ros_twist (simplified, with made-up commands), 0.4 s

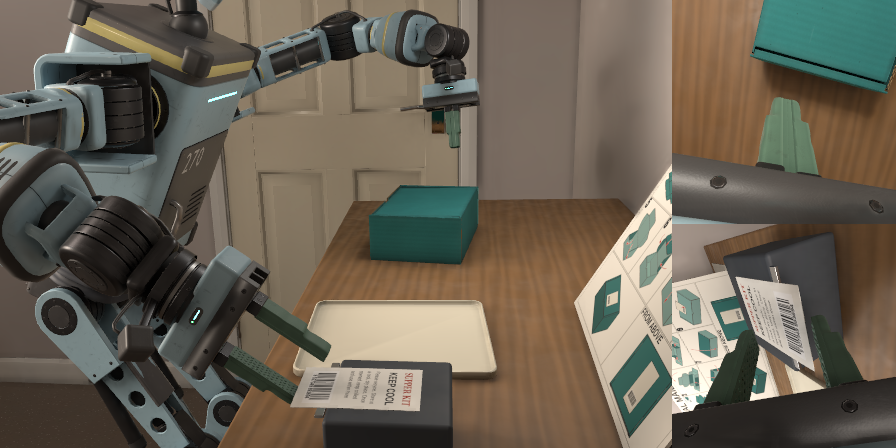R 446 -695 94, 82 0 -57, -57 0 -82, 44. L 588 176 168, 7 -31 -95, -99 10 -11, 0. Base. Camera 584 -1270 390, -17 95 -26, 99 16 -5

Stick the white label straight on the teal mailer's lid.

right_twist: {linear: {x: 0.007, y: 0.001, z: 0.004}, angular: {x: 0.00, y: 0.00, z: 0.00}}
right_gripper: {position: 0.044}
left_twist: {linear: {x: 0.000, y: 0.000, z: 0.000}, angular: {x: 0.00, y: 0.00, z: 0.00}}
left_gripper: {position: 0.000}
cmd_vel: {linear: {x: 0.000, y: 0.000}, angular: {z: 0.000}}
